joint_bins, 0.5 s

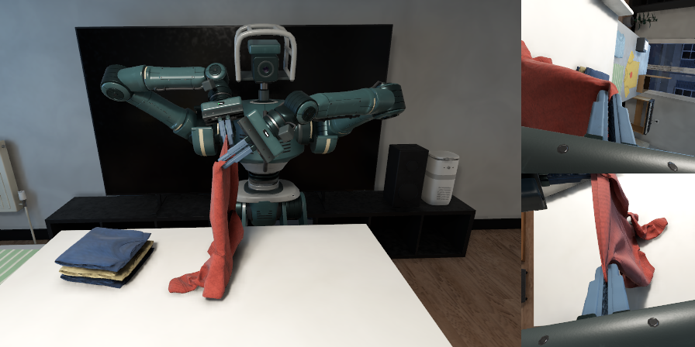R joints 141 46 -95 133 -79 78 -91, 358 -110 1168, 60 16 -79, 4 -99 -16, 3. L joints 116 21 -102 87 -48 33 -127, 519 -106 1165, 23 -82 -52, -12 -56 82, 4. Torso joints 363. Base. Camera 1196 -48 1373, -94 3 -33, 3 100 -1

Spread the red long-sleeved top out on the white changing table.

112 98 118 138 98 111 170 1 111 149 127 141 126 135 113 0 129 128 128 128
